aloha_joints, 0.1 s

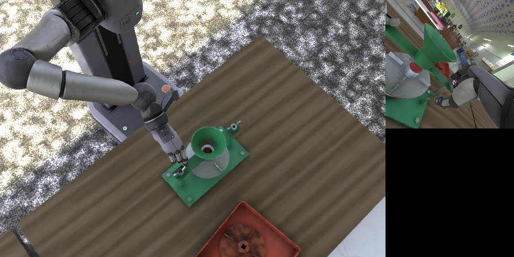R joints 146 53 25 123 45 53 -80, 536 -227 158, 30 -8 -95, 92 -25 31, 29, tips 12 10 105, 12 67 105, 5 37 63, -8 34 56. Torso joints 714. Base. Camera 771 -437 1139, -25 28 -93, 74 67 0
[2.555, 0.919, 0.438, 2.143, 0.783, 0.919, -1.404, 0.37, 0.012, 0.010, 0.105, 0.012, 0.067, 0.105, 0.005, 0.037, 0.063, -0.008, 0.034, 0.056, 0.714, 0.000, 0.000, 0.000]

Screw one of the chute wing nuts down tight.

[2.517, 0.900, 0.436, 2.026, 0.807, 0.831, -1.456, 0.36, 0.013, 0.010, 0.105, 0.012, 0.067, 0.105, 0.005, 0.037, 0.062, -0.008, 0.034, 0.056, 0.713, 0.000, 0.000, 0.001]
